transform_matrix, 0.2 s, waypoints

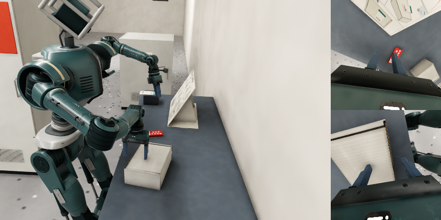R 328 -35 91, 0 -1 -100, -100 -3 0, 81. L 285 476 194, 23 -10 -97, 57 -79 22, 34. Base. Camera 679 -975 753, -21 89 -40, 97 25 4
right matrix: 0.033 -0.999 0.003 0.328 -0.999 -0.033 -0.008 -0.035 0.008 -0.002 -1.000 0.091; gripper: 0.081
left matrix: 0.785 0.574 0.235 0.285 0.606 -0.789 -0.098 0.476 0.129 0.219 -0.967 0.194; gripper: 0.034
base: 0.000 0.000 0.000

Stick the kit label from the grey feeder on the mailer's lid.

right matrix: 0.117 -0.993 0.023 0.321 -0.993 -0.117 0.022 -0.046 -0.019 -0.025 -0.999 0.109; gripper: 0.091
left matrix: 0.667 0.683 0.297 0.256 0.732 -0.675 -0.089 0.532 0.140 0.277 -0.951 0.197
